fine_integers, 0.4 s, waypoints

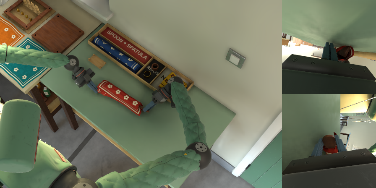R 690 -50 40, -83 26 -48, -51 -5 86, 39. L 609 250 18, 0 -83 -55, 100 0 0, 2. Base. Camera 16 -562 1809, 36 30 -88, 64 -77 0
69041,-5040,4022,15615,-17370,-11882,3925,60905,24997,1768,16290,16217,-8749,163,0,0,0

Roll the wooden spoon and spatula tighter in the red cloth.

69054,-5070,4035,15293,-17911,-12157,3002,60215,24948,1737,16296,16217,-8742,0,-1,1,2
